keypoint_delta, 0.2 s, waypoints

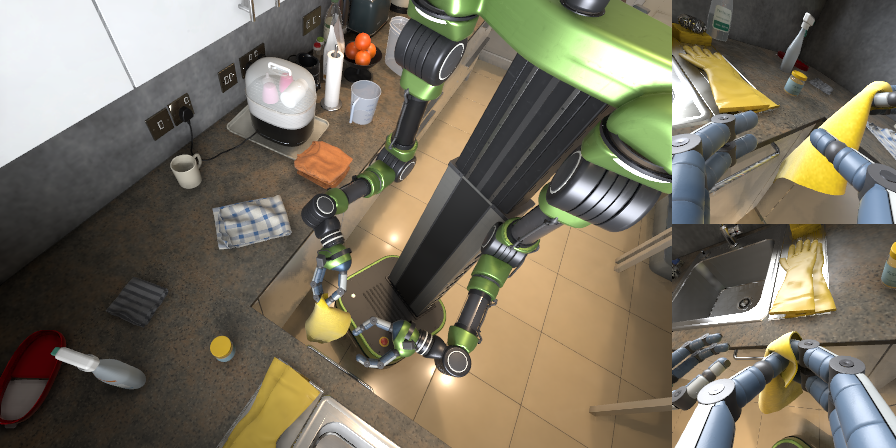R 46 843 301, -16 59 -79, -89 26 37, 0, tips 0 -4 145, 12 3 147, -12 4 147. L 140 894 205, -98 18 -12, -18 -33 93, 46, tips 0 32 145, 12 -31 147, -12 -31 147. Base. Camera 1903, 7 84 54, 100 -9 0

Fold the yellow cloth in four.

R480453500509515512510517514t500528482i500477487m500475485 L488471496502488518496509517t500500500i500500500m500500500
